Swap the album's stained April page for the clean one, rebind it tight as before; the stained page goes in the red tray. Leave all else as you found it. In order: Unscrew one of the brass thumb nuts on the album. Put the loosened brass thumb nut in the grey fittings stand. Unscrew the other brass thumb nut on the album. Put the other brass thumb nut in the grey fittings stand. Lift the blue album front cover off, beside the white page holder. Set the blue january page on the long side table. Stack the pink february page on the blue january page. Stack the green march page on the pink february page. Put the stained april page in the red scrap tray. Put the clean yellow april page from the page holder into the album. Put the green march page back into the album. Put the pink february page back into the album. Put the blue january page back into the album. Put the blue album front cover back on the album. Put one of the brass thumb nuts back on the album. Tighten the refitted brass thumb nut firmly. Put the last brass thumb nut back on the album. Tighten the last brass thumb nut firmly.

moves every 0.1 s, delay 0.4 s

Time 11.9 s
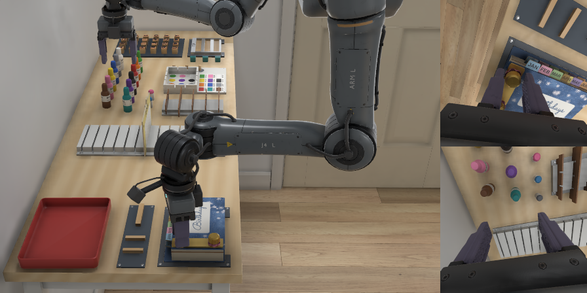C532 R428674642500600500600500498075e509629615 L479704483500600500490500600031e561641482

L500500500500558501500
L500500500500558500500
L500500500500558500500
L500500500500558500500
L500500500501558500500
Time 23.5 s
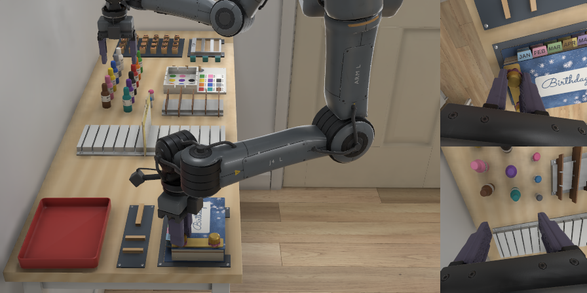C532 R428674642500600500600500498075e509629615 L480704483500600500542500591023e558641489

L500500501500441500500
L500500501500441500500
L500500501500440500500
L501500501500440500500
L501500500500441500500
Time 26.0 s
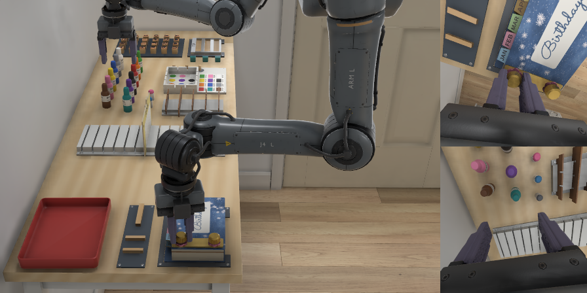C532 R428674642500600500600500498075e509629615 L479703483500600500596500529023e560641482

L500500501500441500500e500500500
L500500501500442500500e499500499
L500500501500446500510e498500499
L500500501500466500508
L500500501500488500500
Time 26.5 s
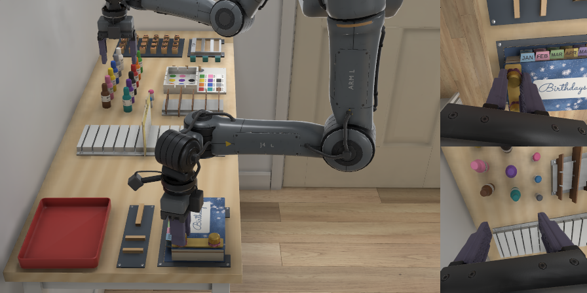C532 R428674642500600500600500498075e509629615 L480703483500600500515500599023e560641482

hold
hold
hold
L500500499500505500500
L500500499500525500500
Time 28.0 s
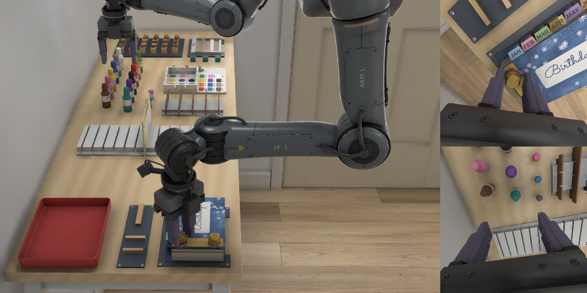C532 R428674642500600500600500498075e509629615 L480703483500600499579500561031e566640482

L500500500501558500500
L500500501500558500500
L500500500500558500500
L500500500501558500500
L500500500501558500500
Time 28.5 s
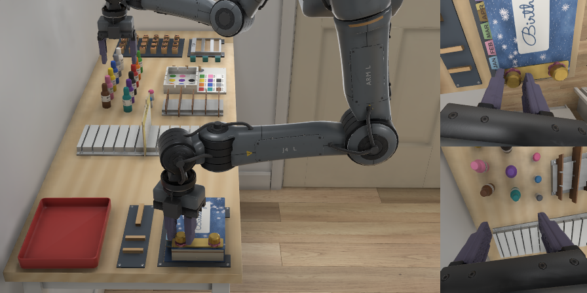C532 R428674642500600500600500498075e509629615 L480703483500600500589500455031e569640485

L500500500500558500500
L500500500500558500500
L500500500500558500500e488502504
L499500500500558500500
L499500500500558500500
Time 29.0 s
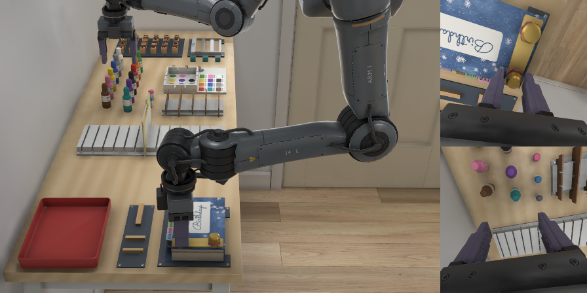C532 R428674643500600500600500498075e509629615 L480703483500600500499500400031e569640487

L500500501500558499500
L500500501500558499500
L500500500500558500500
L501500499500558500500e496500502
L500500499500558499500e501500503
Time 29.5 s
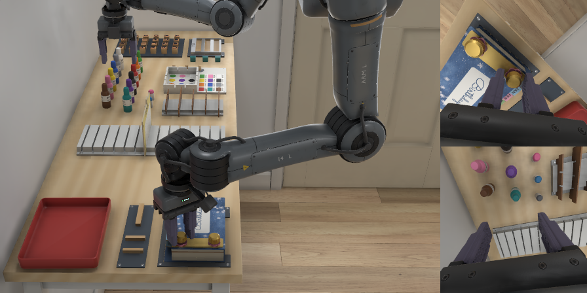C532 R428674642500600500600500498075e509629615 L480703483500600500409500458031e564641488

L500500501500558499500e501500502
L500500501500558500500e500500500
L500500500501559500500e499500500
L500500500501555500469e500499500
L500500500500534500500
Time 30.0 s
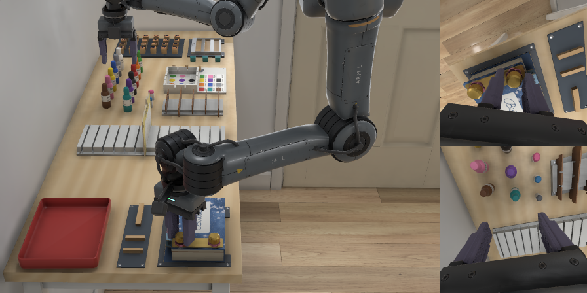C532 R428674642500600500600500498075e509629615 L480703483500600500423501563031e559641490

hold
hold
hold
hold
hold
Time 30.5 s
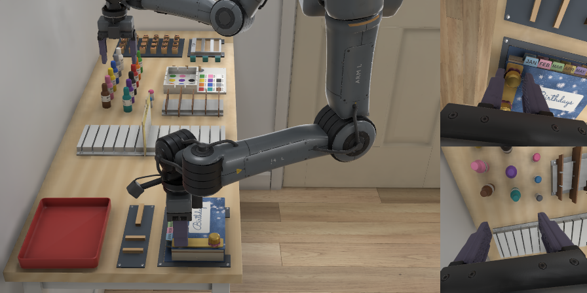C532 R428674642500600500600500498075e509629616 L480703483500600500498500600025e559641490

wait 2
L500500501500475500500
L500500501500450500500
L500500501500442500500
L500500501500442500500
L500500500500441500500
L500500500500441500500
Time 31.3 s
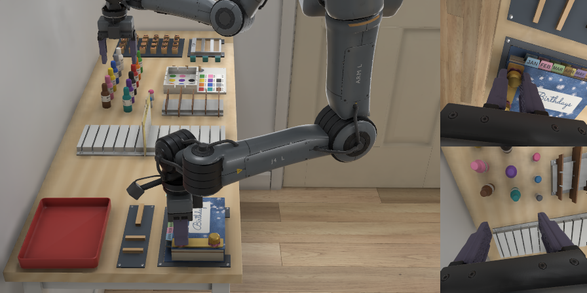C532 R428674642500600500600500498075e509629616 L480703483500600500482500598022e560641489

L500500500500441500500
L500500500499441500500
L501500500499442500500
L501500500500442500500
L501500500500442500500
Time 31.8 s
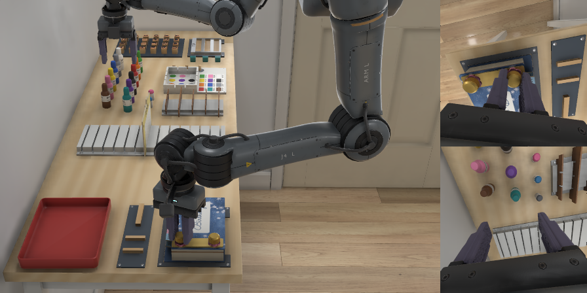C532 R428674643500600500600500498075e509629616 L479703483500600500404500528022e566640489

L501500500500442500500
L501500501500441500500
L501500501500442500500
L501500501500442500500
L501500501500442500500
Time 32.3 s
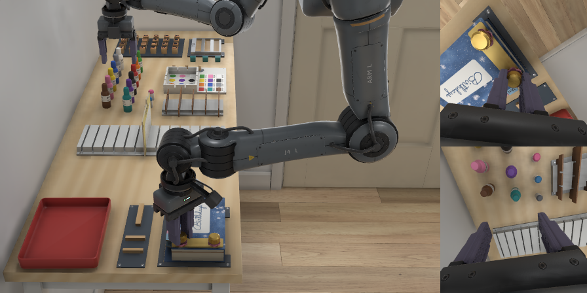C532 R428674642500600500600500498075e509629616 L479703483500600500434500425022e569640486

L501500501500442500500
L501500501500442500500
L501500501500442500500
L501500502501442499500
L501500502501442500500e486503496
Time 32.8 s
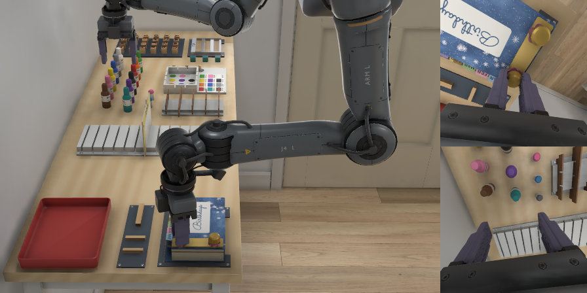C532 R428674642500600500600500498075e509629616 L479703483500600500539500408022e569640484

L501500502500442500500
L501500502500442500500
L500500502501442500500e491500499
L500500502501442500500e497500501
L500500502500442500500e499499501
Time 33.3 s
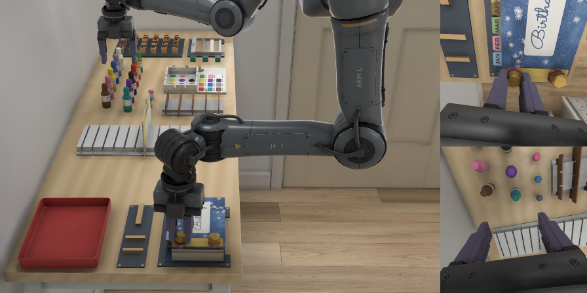C532 R428674642500600500600500498075e509629615 L479703483500600500600500496022e564641482

L500500502500442500500e500499501
L500500501500441500500e500500501
L500500501500442500500e499501499
L499498501500446500500e498501497
L499493501500466500500
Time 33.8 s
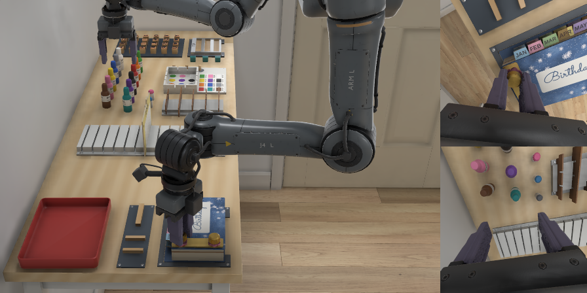C532 R428674642500600500600500498075e509629615 L480703483500600499548500588022e560641481

L500489500
L500492500
hold
hold
L500500500
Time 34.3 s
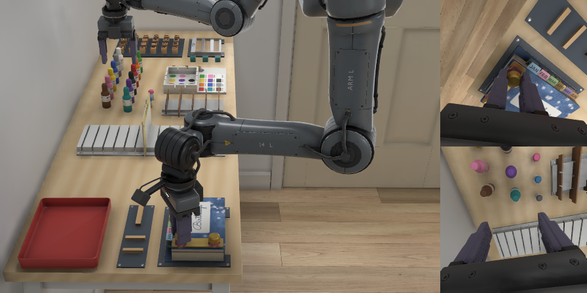C532 R428674642500600500600500498075e509629615 L480702483500600500455500589022e559641478

hold
hold
hold
L500500499
hold
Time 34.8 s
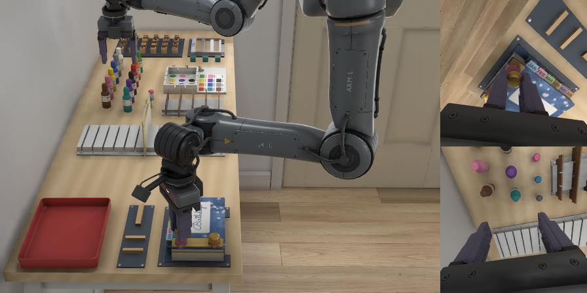C532 R428674643500600500600500498075e509629616 L480700483500600500454500589022e558641475

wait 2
L492499500500511500500
L484499499500524500500
L475499497500537500500
L468499496500548500500
L465500496501554500500
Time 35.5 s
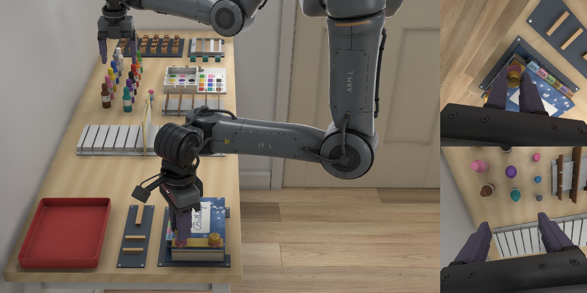C532 R428674642500600500600500498075e509629615 L480700483500600500454500589022e558641475

L465500496501555501500
L468503497500555501500
L474509498500555501500
L483518498500555500500
L493525500500551500500
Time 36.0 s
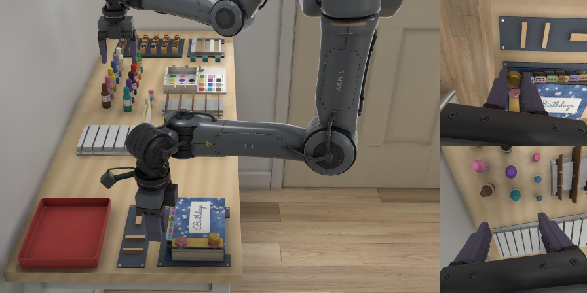C532 R428674642500600500600500498075e509629615 L465700481501600500528500596022e549641480

L499524500501540501500
L500520500501527501500
L500516500500514500500
L500512500500504500512
L500506500
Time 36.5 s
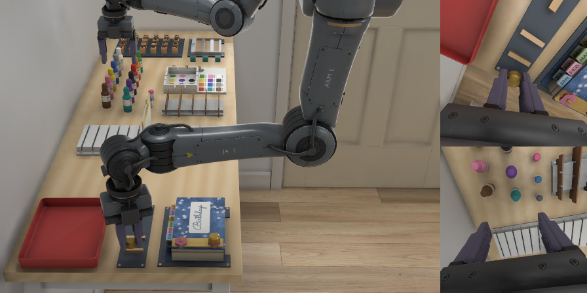C532 R428674642500600500600500498075e509629615 L453707480501600499597500524022e542641486

L500502500
hold
hold
hold
hold
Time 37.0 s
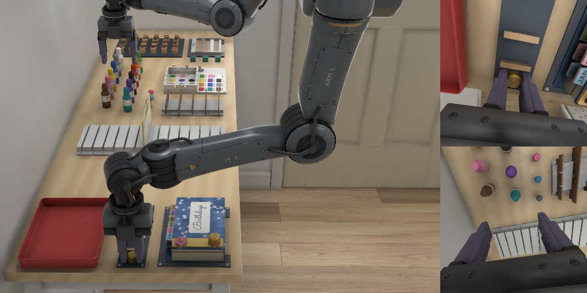C532 R428674642500600500600500498075e509629615 L453715481500600500600500498022e541641488

hold
L500489500500504500500
L500477500500511500500
L501471499500527500500
L502470500500542500500
L508473500500549500500
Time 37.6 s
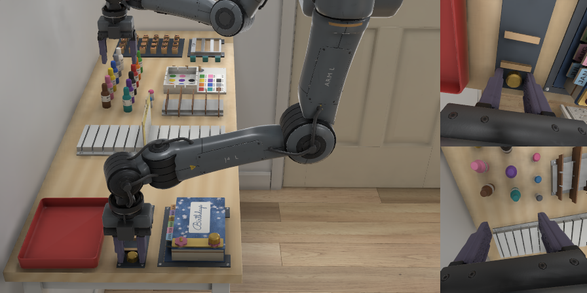C532 R428674642500600500600500498075e509629615 L453715481500600500600500498034e541641488

L514479501500551500500
L524489502500552499500
L531496501500552499500
L535499501500551500500e527499514
L535500502500551500500e527498516
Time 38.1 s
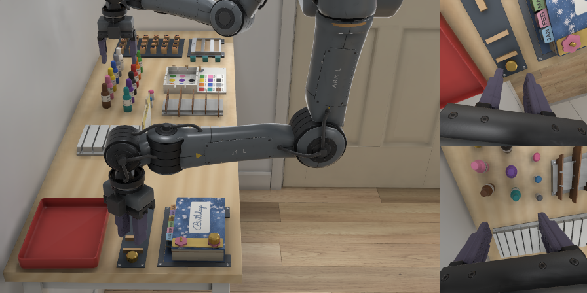C532 R428674642500600500600500498075e509629615 L455699481499600500576501435034e545642485

L535501503500551500500
L536500503500551499500
L536500502500551499500
L534501502500550500500
L532501502500547500500
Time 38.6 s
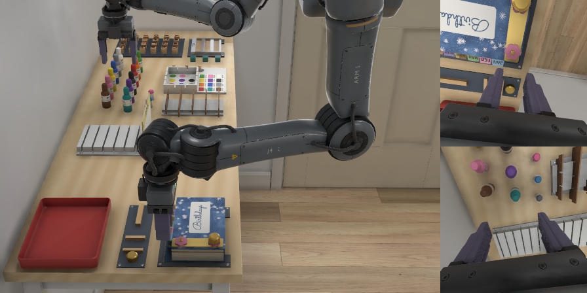C532 R428674642500600500600500498075e509629615 L473697481499600500487500401034e559641491

L529500501500542499500
L521500501500531499500e514494507
L512500501500518500500e510496502
L505500500500508500500e504498501
Le500499501
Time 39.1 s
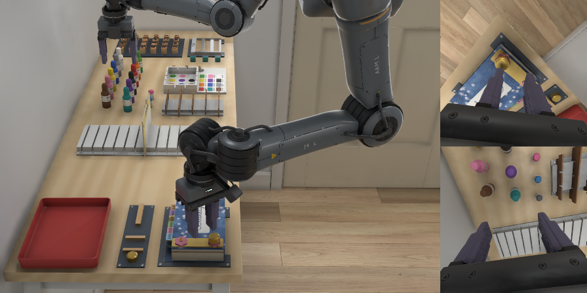C532 R428674642500600500600500498075e509629615 L492697482499600500412499453034e573638498

hold
hold
L500507501500500500497
L499514501
L500516500
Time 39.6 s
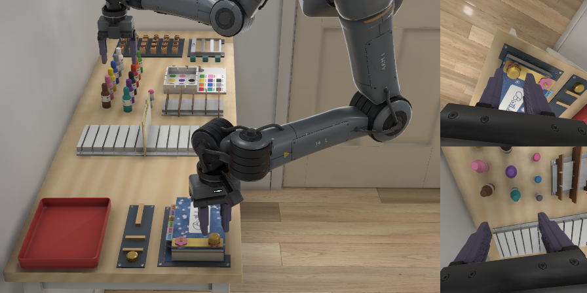C532 R428674642500600500600500498075e509629615 L497697483500600500403500476034e578636500

L500513500
L501507500
hold
L500501500
L499500500500500500469
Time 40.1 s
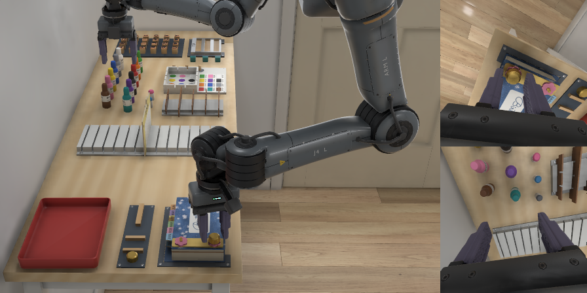C532 R428674642500600500600500498075e509629615 L497703483500600500403500476031e579637490

hold
hold
hold
hold
hold
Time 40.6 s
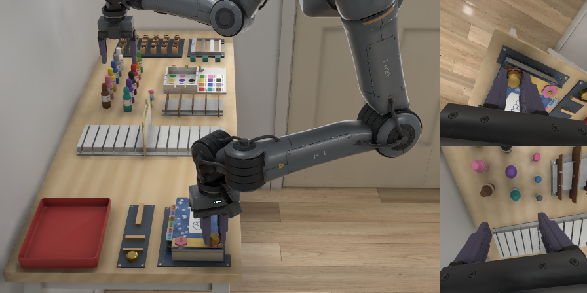C532 R428674642500600500600500498075e509629615 L497704483500600500403500476023e579637487

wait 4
L499499501500475500500
L499499501500450500500
L500499501500441500500
L500499501500441500500
L500499501500442500500
L500499501500442500500
L500499501500442500500
L501499501500442500500
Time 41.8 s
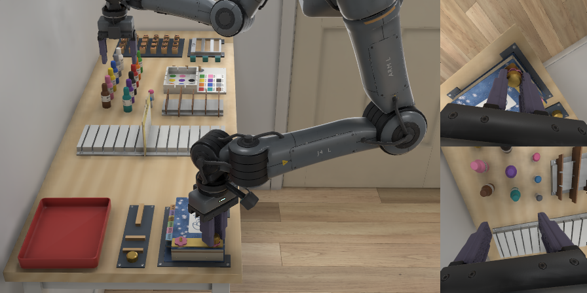C532 R428674642500600500600500498075e509629615 L497704483500600500434500425022e582636488

L501499501500441500500
L500500502500441500500
L500500502500442500500
L500500502500442500500
L500500502500442500500
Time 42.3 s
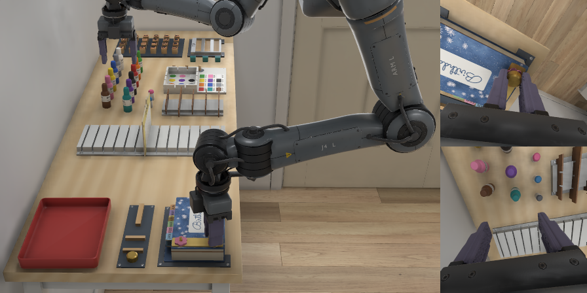C532 R428674642500600500600500498075e509629615 L497704483500600500539500408022e586634487

L500500502500442500500
L500499502500442500500
L500499502501442500500
L500500502501441500500
L499500502500441500500
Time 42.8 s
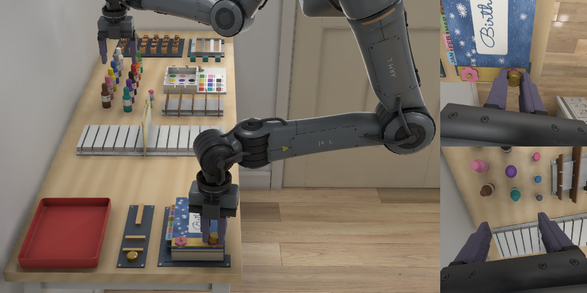C532 R428674642500600500600500498075e509629615 L497704483500600500600500495022e585634486

L499499502500442500500
L499499502501442500500
L499500502501442500500e489504500
L499499502501446500510e492503497
L499499501501467500509
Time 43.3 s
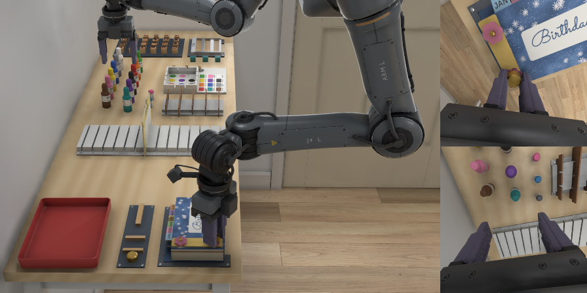C532 R428674642500600500600500498075e509629615 L497704483500600499547501588022e581636485

L499500501500489500500
hold
hold
hold
L500500499500504500500
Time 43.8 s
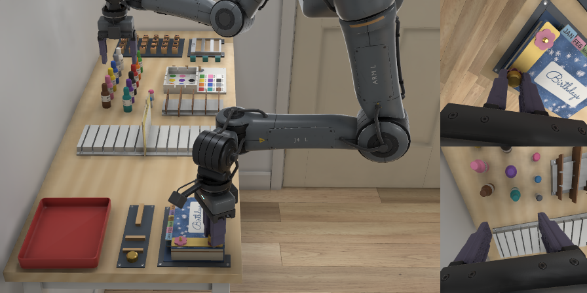C532 R428674642500600500600500498075e509630615 L497704483500600500455500589022e576638485

L500500499500525500500
L500500500500547500500
L501500500500557500500
L500499500500559500500
L500499500500558500500
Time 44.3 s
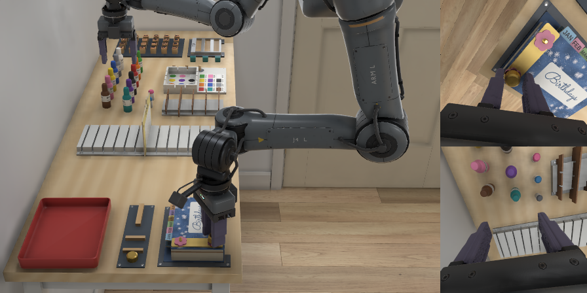C532 R428674642500600500600500498075e509629615 L497703483500600500456500590031e576638485

L500500500500558500500
L500500500501557500500
L500500500501558500500
L500500500500558500500
L500500500500558500500
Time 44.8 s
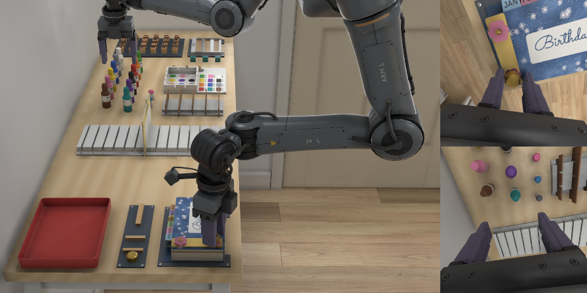C532 R428674642500600500600500498075e509629615 L497703483500600499555500584031e582636484

L500500500501558500500
L500500501501558500500
L500500501500558500500
L500500500500558500500
L500500500500558500500
